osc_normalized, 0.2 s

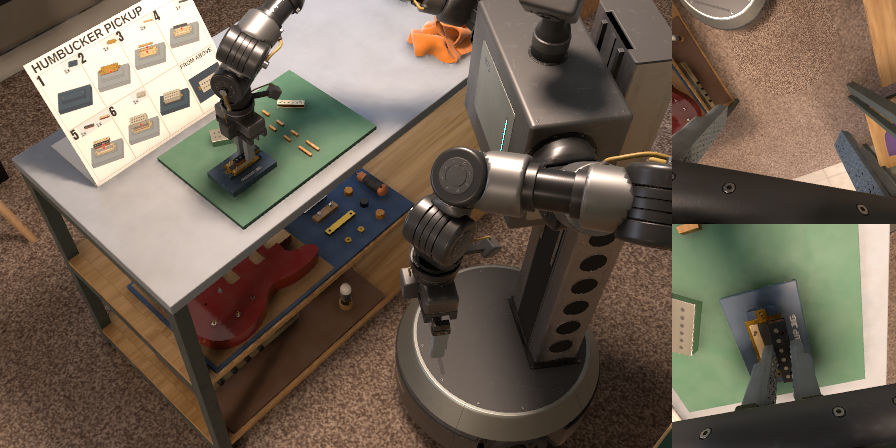R 613 -162 83, 0 0 -100, -61 80 0, 15. L 349 435 294, 0 0 -100, 0 100 0, 110. Camera 546 1049 1301, -6 -63 -78, -99 13 -3

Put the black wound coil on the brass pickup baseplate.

[0.032, -0.017, -0.032, 0.001, 0.004, 0.010, 0.83, 0.000, 0.000, 0.000, 0.000, 0.000, 0.000, -1.00]
